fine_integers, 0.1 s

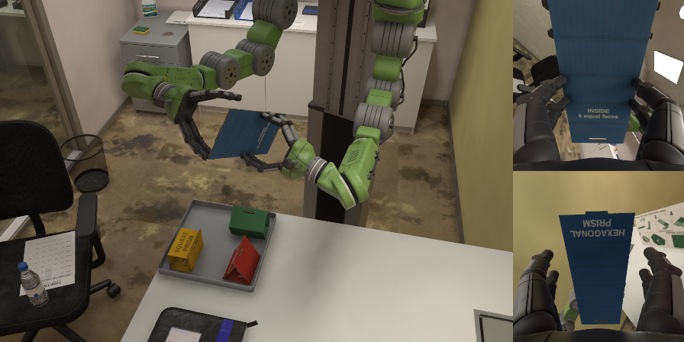R 665 18 622, 2 99 -17, 54 -15 -83, 126, tips 18 -74 147, 18 74 146, -18 74 146, -18 -74 147. L 582 67 558, -3 -99 17, -54 16 83, 95, tips 19 56 148, 18 -55 148, -18 -55 147, -18 58 147. Base. Camera 1363 602 1250, -63 -44 -64, -55 83 -2
66476,1753,62229,-16944,-4726,-4350,12610,1837,-7428,14672,1842,7419,14610,-1842,7421,14629,-1842,-7441,14652,58164,6708,55794,13534,-4184,4533,9489,1861,5595,14788,1842,-5494,14756,-1842,-5502,14747,-1842,5763,14704,0,0,0

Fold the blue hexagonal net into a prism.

66325,3474,62246,-17011,-4776,-4368,12610,1837,-7418,14640,1842,7413,14615,-1842,7416,14634,-1842,-7436,14656,58150,6727,55800,13532,-4185,4536,8046,1861,3304,14782,1842,-1595,14355,-1842,-1599,14346,-1842,1467,14301,9,-4,0
